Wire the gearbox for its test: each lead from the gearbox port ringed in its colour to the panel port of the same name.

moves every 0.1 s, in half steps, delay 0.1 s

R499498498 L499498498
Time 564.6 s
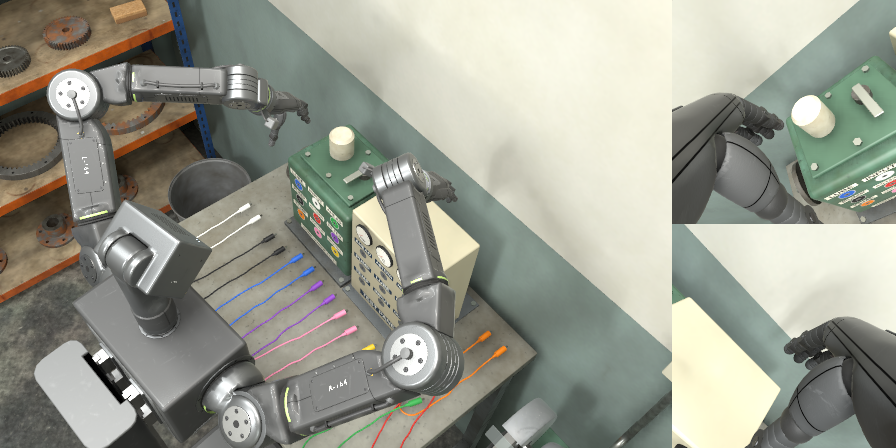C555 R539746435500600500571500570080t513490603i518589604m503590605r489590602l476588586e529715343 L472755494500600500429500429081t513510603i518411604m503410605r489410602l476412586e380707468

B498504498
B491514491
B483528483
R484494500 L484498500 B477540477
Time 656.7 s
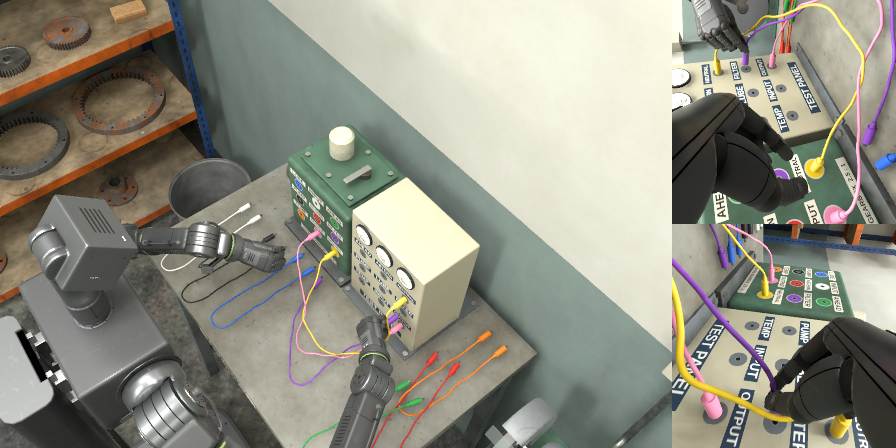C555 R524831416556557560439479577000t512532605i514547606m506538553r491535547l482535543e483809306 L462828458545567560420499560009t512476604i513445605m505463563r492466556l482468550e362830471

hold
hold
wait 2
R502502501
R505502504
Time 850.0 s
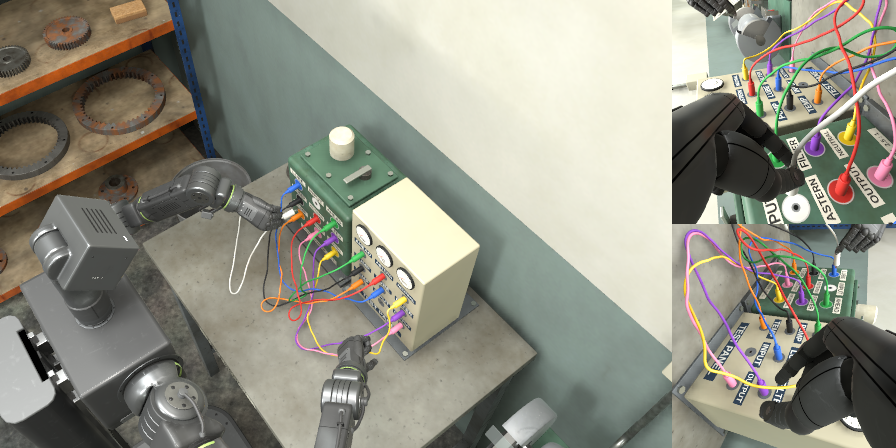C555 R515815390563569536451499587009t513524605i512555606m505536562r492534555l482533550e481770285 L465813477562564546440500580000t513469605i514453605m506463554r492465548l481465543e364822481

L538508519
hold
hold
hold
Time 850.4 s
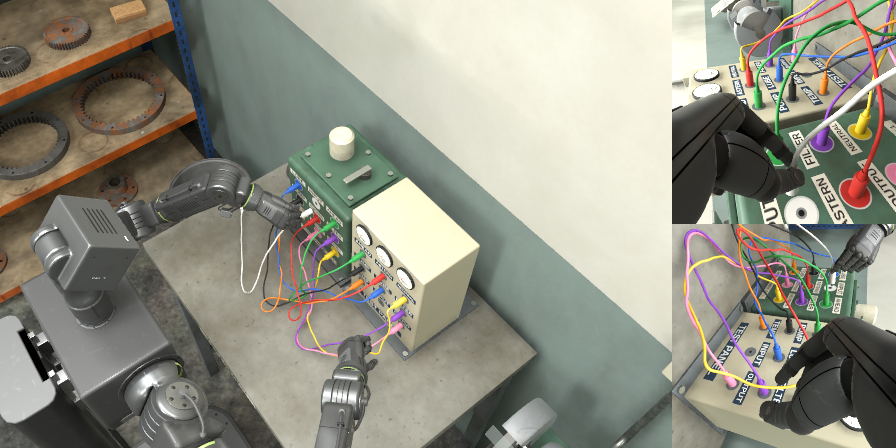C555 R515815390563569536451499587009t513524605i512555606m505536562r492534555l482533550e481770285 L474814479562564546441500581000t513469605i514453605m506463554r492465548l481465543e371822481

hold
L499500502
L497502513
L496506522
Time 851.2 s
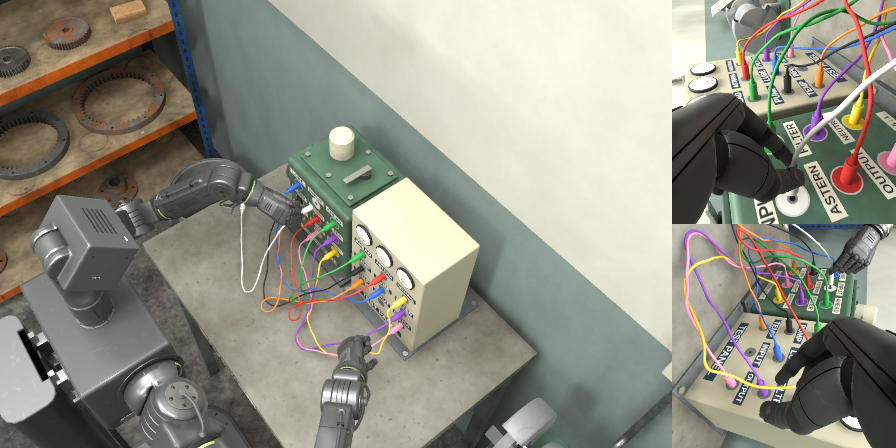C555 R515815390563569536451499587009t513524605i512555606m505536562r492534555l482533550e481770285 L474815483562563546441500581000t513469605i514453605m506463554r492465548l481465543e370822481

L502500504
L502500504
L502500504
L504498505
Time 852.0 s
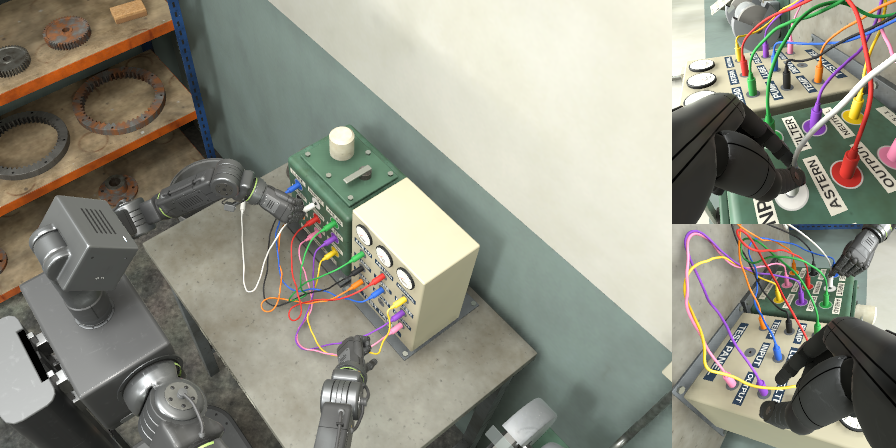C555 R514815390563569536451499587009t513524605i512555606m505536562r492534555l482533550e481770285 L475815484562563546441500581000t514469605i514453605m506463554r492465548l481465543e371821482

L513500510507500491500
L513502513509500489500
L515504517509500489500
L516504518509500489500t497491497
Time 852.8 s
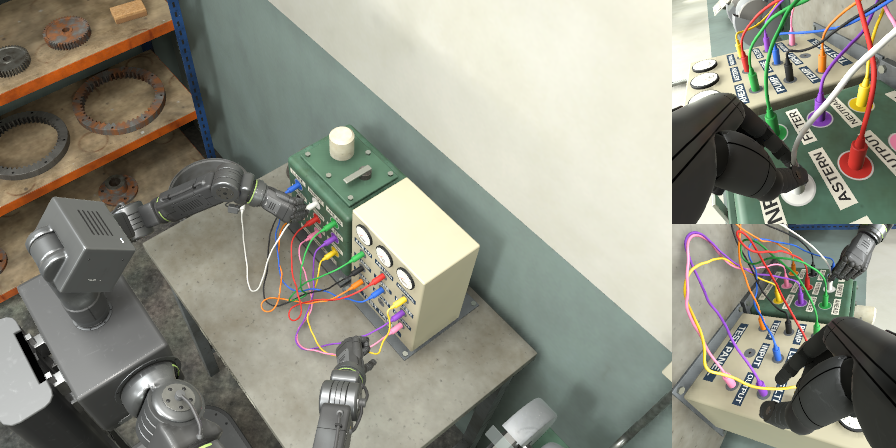C555 R514815390563569536451499587009t513524605i512555606m505536562r492534555l482533550e481770285 L477815485568555549441500581000t516469605i514454605m506463554r492465548l481465543e371822481

hold
L505502509
L500502503
L496502499
L492502497
L492500497t499491497
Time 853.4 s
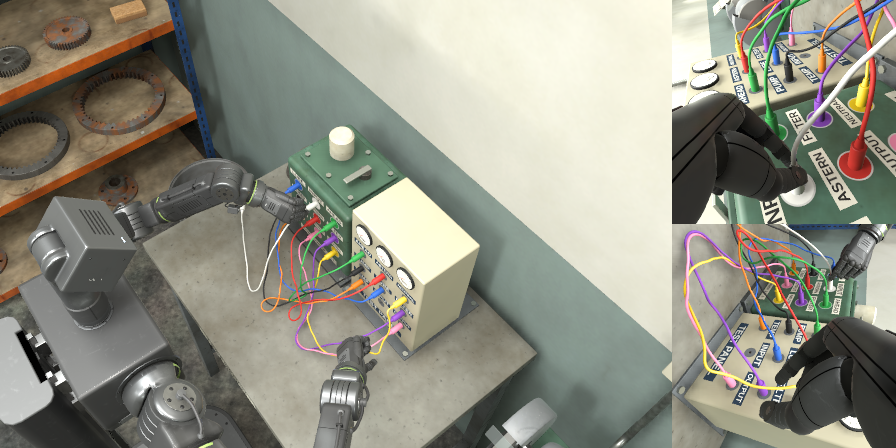C555 R514815390563569536451499587009t513524605i512555606m505536562r492534555l482533550e481770285 L477815485568555549441500581000t515469605i514454605m506463554r492465548l481465543e370823481

L494500495
hold
hold
hold
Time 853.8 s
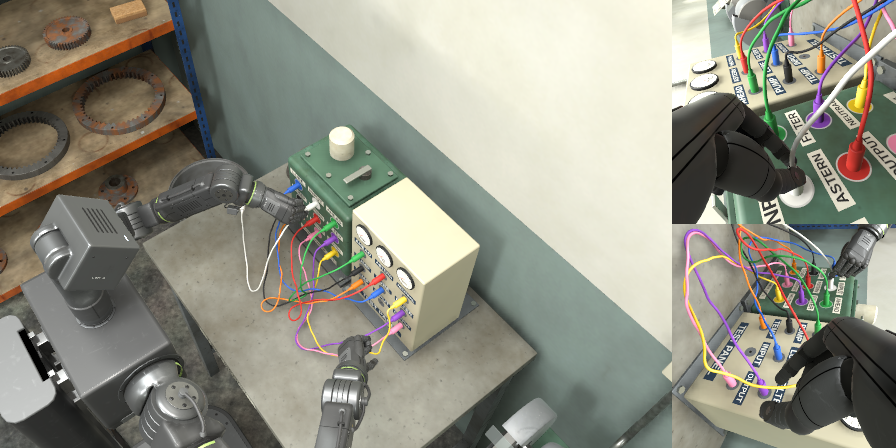C555 R515815391563569536451499587009t513524605i512555606m505536562r492534555l482533550e481770285 L477816485568555550441499581000t514469605i514453605m506463554r492465548l481465543e369823480

Lt500493498i501506498
Lt500498499i500501499m500501502r500501502l501501503
Lt499505500i499494500m500501506r500501506
Lt499506500i499492501m500500505r500501504l501501505
Lt500506500m500500503
Li500496500m500500502r500500502l500501503
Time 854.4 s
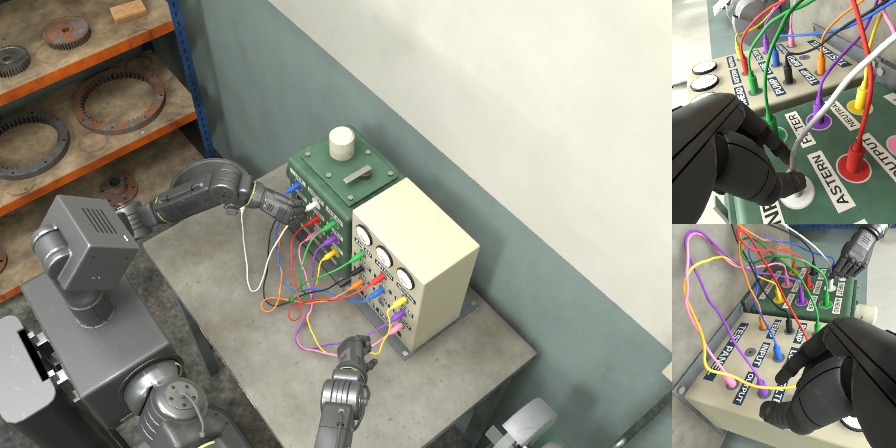C555 R515815390563569536451499587009t513524605i512555606m505536562r492534555l482533550e481770285 L476815485568555550441500581004t513473605i513449605m506464559r492466552l482467547e369823480

Li500499500
Lm499500502
L497498500r500500501
Lm500500502r500500501
hold
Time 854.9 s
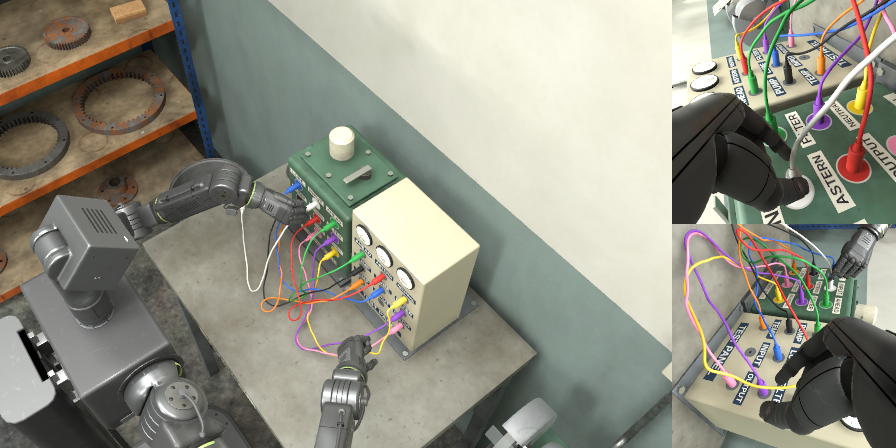C555 R515815390563569536451499587009t513524605i512555606m505536562r492534555l482533550e481770285 L476815485568555550441500581010t513476605i513445606m505464562r492466555l482468550e369823480

hold
L481486488
L463474479500498500500e481502498
L436466478500492500500e458502498
L413468491500486500500e437500496
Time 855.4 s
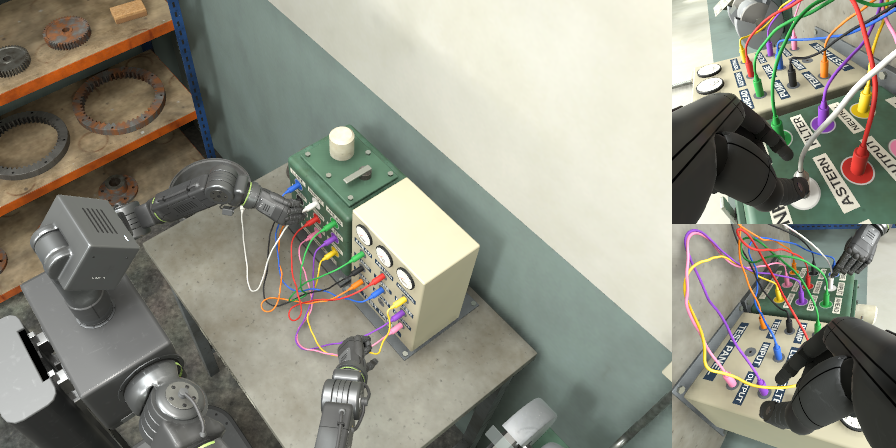C555 R515815390563569536451499587009t513524605i512555606m505536562r492534555l482533550e481770285 L473813483567555550441499580010t513476605i513445606m506464563r492466555l482468550e368823480

L402488522497474500500
L401512555496466502500
L403530579496458502500
L404536590498456503500e408500472
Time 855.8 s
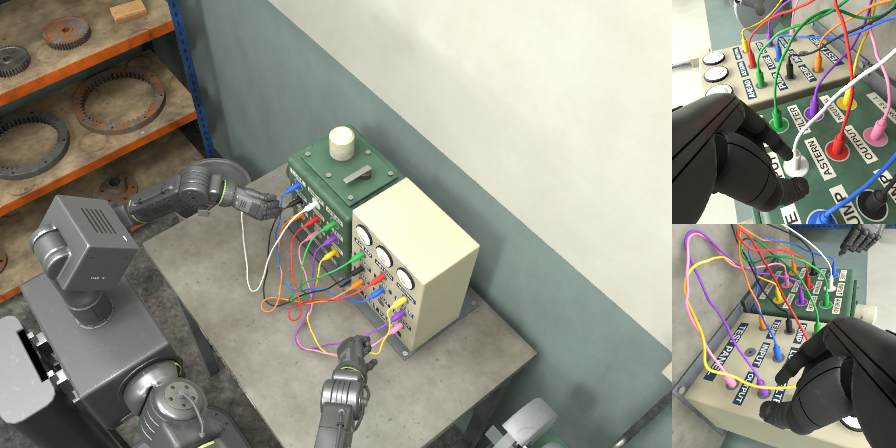C555 R514815390563569536450499587009t513524605i512555606m505536562r492534555l482533550e481769285 L458812487559556558430500571010t513477605i513445606m506464563r492466555l482468550e355823479

L405538593498454503500e416502465
L405540593498454503500e427504461
L407544590498454503500e438508456
L414552585498454503500
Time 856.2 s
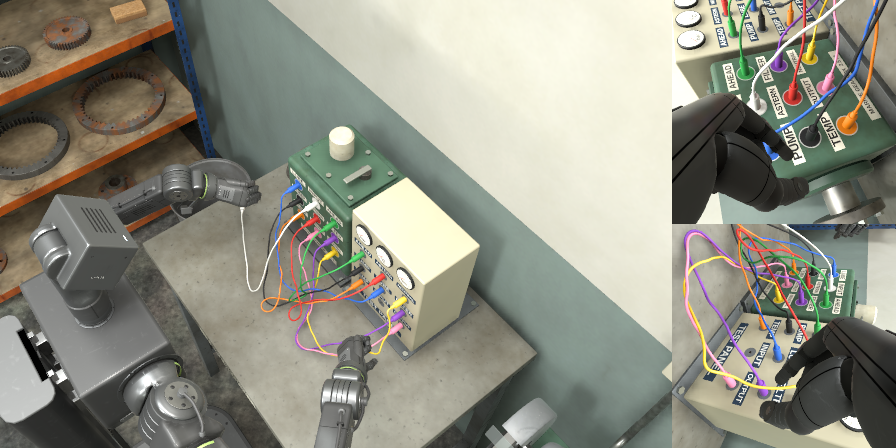C555 R514815390563569536450499587009t513524605i512555606m505536562r492534555l482533550e481769285 L443818503543558570415501552010t513477605i513445606m506464563r492466555l482468550e341823475

L429568572498452503500
L447588555498452503500
L467610533498452503500
L484626518498454503500
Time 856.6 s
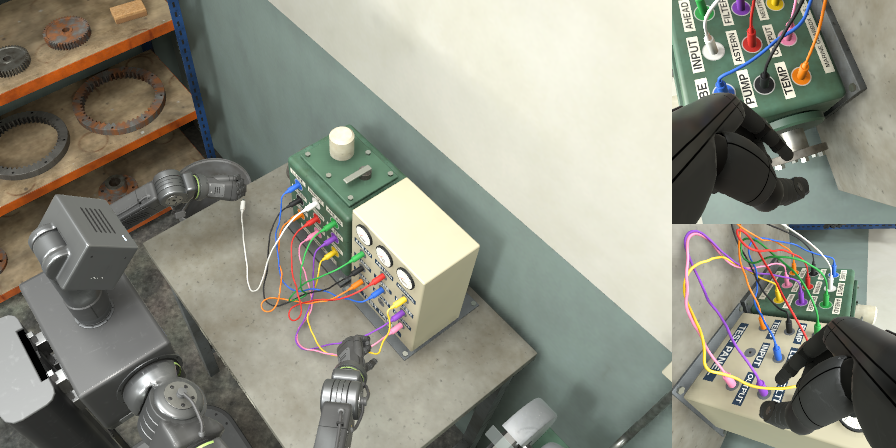C555 R514815390563569536451499587009t513524605i512555606m505536562r492534555l482533550e481770285 L432830514523559577404501528010t513477605i513445606m506464563r492466555l482468550e335827466

L493626515499462502500e544564410
L498618519499472502500e542548429
L498600526
L498580529
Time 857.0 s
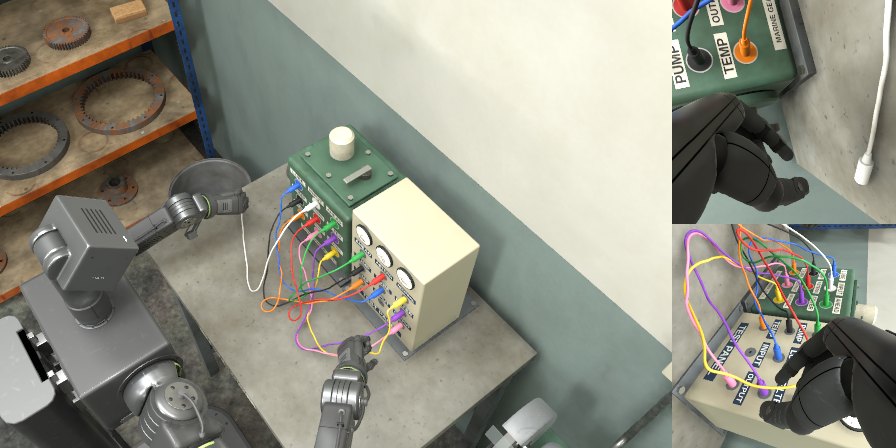C555 R515815390563569536451499587009t513524605i512555606m505536562r492534555l482533550e481770285 L430849518507561579400500508010t513477605i513445606m506464563r492466555l482468550e340836452

L498552522
L497526513500498500500
hold
hold
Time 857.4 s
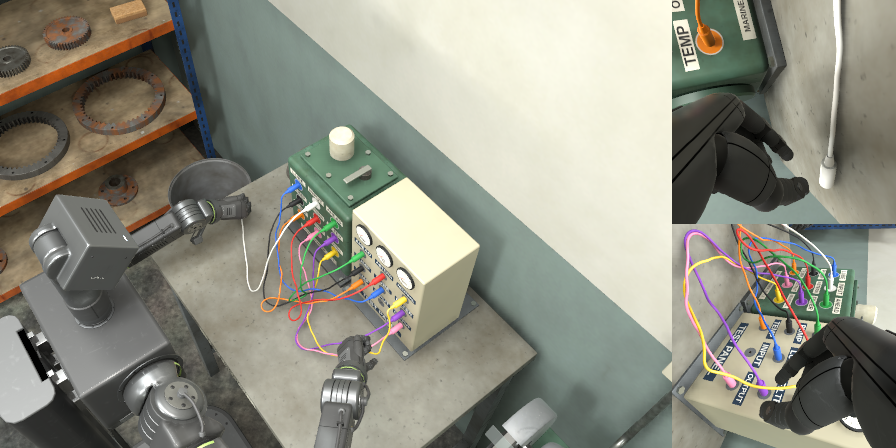C555 R515815390563569536451499587009t513524605i512555606m505536562r492534555l482533550e481770285 L430858521505561579400500506010t513477605i513445606m506464563r492466555l482468550e342838450

hold
hold
L497516500
L496530502501500498500
L496542502
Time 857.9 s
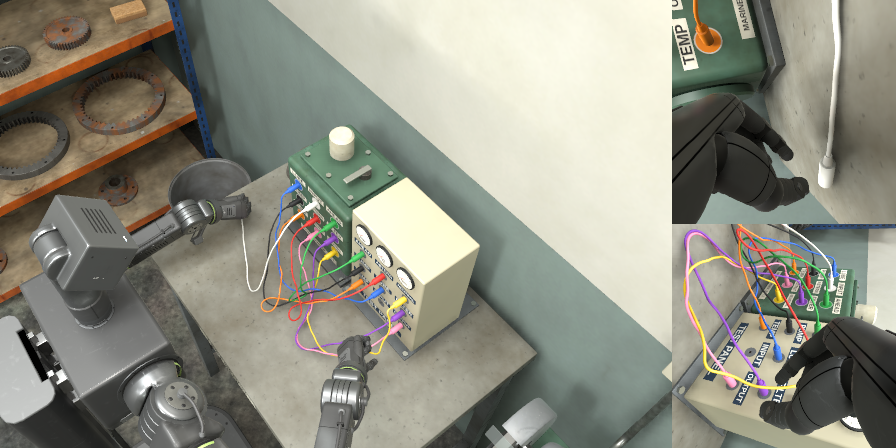C555 R515815390563569536451499587009t513524605i512555606m505536562r492534555l482533550e481770285 L430858521505561579400500506010t513477605i513445606m506464563r492466555l482468550e343838450

L494542501
L496530499
L497518500
hold
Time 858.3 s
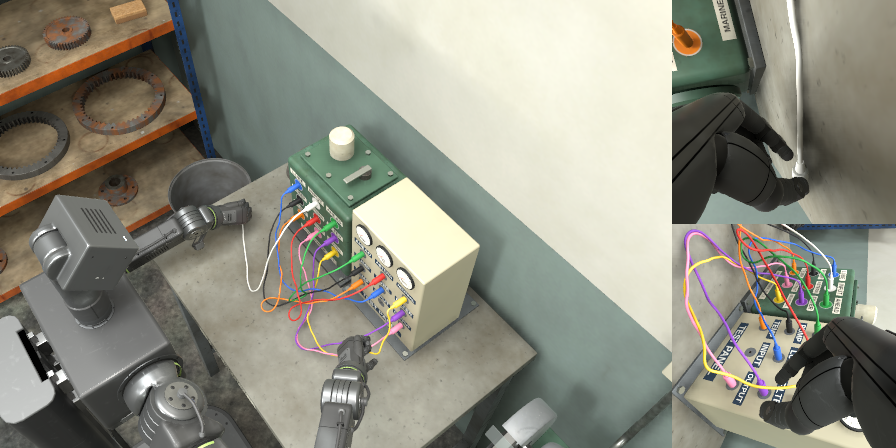C555 R515815390563569536451499587009t513524605i512555606m505536562r492534555l482533550e481770285 L429865522505560580400500506010t513477605i513445606m506464563r492466555l482468550e343839448

hold
hold
Lt500497500i500504500
Lt500495500i501506500
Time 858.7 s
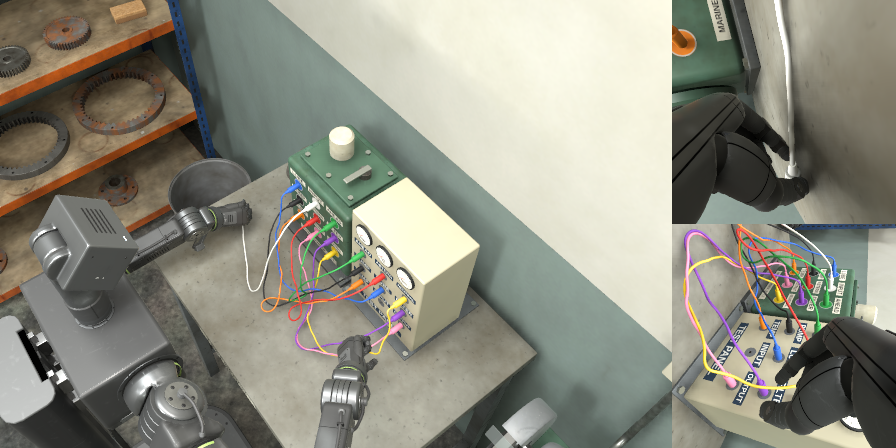C555 R515815390563569536451499587009t513524605i512555606m505536562r492534555l482533550e481770285 L429866522505560580400500506009t513476605i513445606m506464563r492466555l482468550e343839448

Lt500495500i501507500
Lt500495500i501507500
Lt500495500i501507500
Lt500495500i501506499
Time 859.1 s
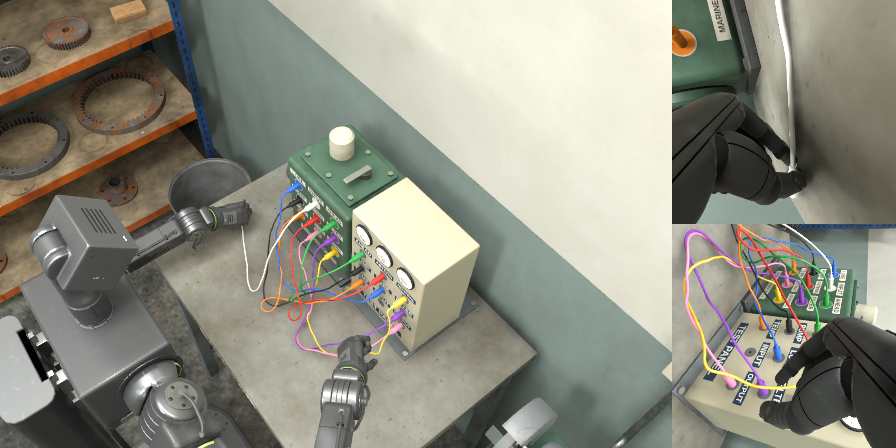C555 R515815390563569536451499587009t513524605i512555606m505536562r492534555l482533550e481770285 L429866522505560580400500506000t513471605i514452606m506464563r492466555l482468550e343839448

Lt500496499i501506498m500500499
Lt501491496i501509496m500500498r500500498l500499498
Lt501489496i501507497m500500497l501500498
Lt501487496i501510496m500500497r500500498l501500498
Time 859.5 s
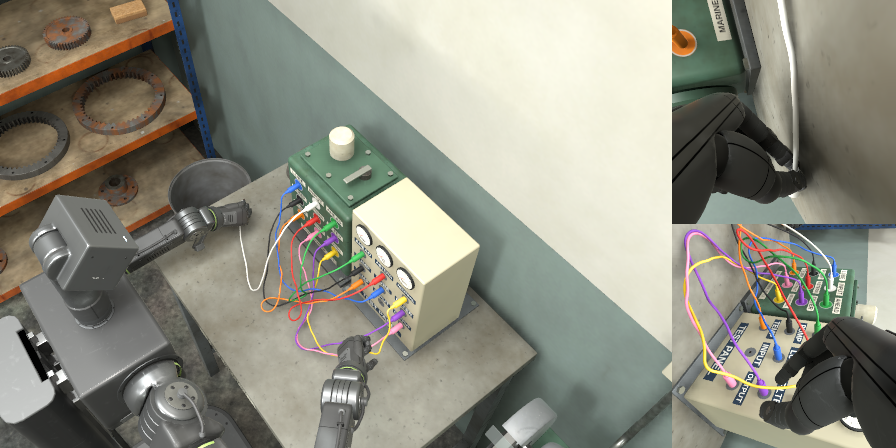C555 R515815390563569536451499587009t513524605i512555606m505536562r492534555l482533550e481770285 L429866522505560580400500506000t513472605i514457605m506464561r492466554l482467549e343839448

L498496499m500500497r500500498l501500498
L497484498m500500497r500500498
L498466493
L498448483t501485496i502509496m500500497r500500498l500500498
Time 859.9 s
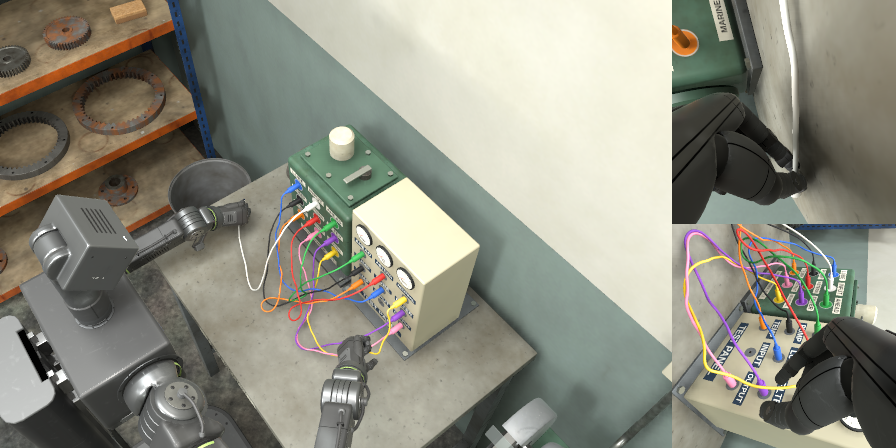C555 R515815390563569536451499587009t513524605i512555606m505536562r492534555l482533550e481770285 L429865522505560580400500506000t512473605i514458605m506464558r492466552l483467547e343839448

L498436470
L498438463
L498448463t502485496m500499498r500499498l500499499
L498466476
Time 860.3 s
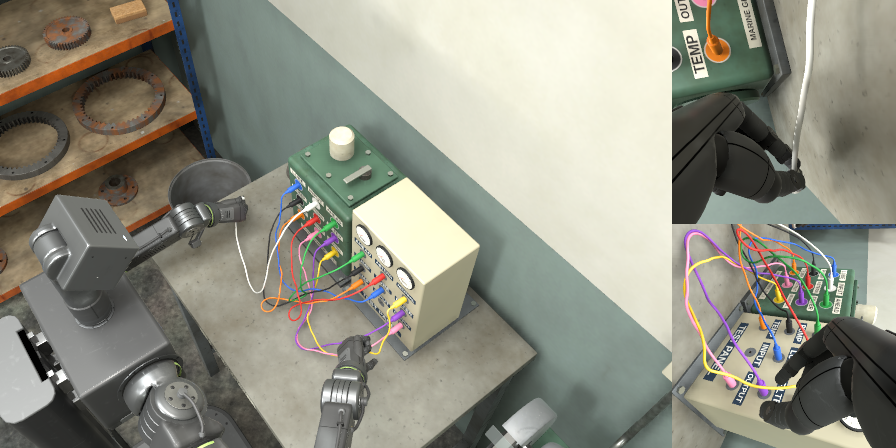C555 R515815390563569536451499587009t513524605i512555606m505536562r492534555l482533550e481770285 L429855517505560580400500506000t511471605i515457606m506464555r492466550l482467545e341838448

hold
L498494496
Lr499499499l500499499
hold
hold
